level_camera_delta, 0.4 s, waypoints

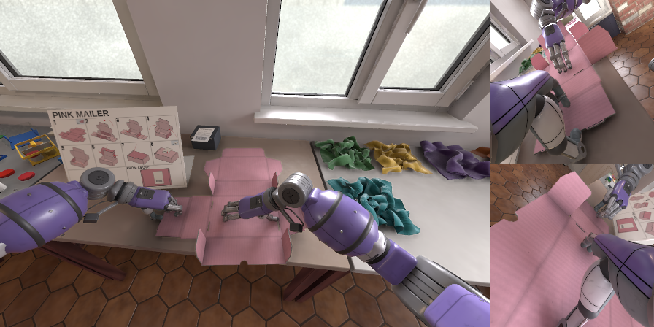R 17 511 270, 0 98 18, -100 -1 2, 96, tips 14 -37 105, 20 131 106, 3 132 106, -13 131 105. L -248 502 277, 21 98 2, -97 21 -8, 26, tips 16 -18 108, 17 -73 108, 6 -44 74, -10 -40 66. Base. Head 0 43. Camera 1307, 0 68 73, 100 0 0

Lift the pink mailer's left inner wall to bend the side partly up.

R502511499499500497500t502502502i502496503m502495504r500500500 L514469501500500492485t500494498i500500500m500500500r500500500 B500500500
